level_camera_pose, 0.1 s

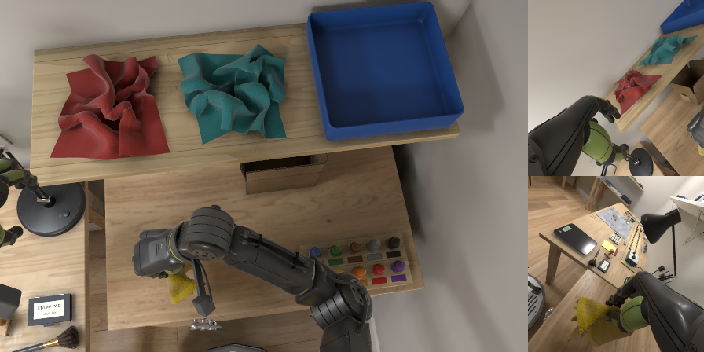R -175 875 113, 0 100 1, -99 0 -12, 4, tips 14 31 125, 26 48 125, 7 52 126, -10 43 56, -22 42 51. L -320 603 157, -2 98 22, -13 21 -97, 48, tips 15 -15 124, 24 -78 125, 6 -78 125, -9 -41 66, -21 -39 60. Base. Camera 1044, 1 95 32, 100 -1 0
R456719278500600501401500488004t500500500i500500500m500500500r500500500l500500500 L420651289498598522487521403048t500500500i500500500m500500500r500500500l500500500 B500500500

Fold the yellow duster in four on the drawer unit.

R456719278500600501401500488000t505535486i492485492m498484491l501499500 L420651289498598521487521403048m500500501l500500499
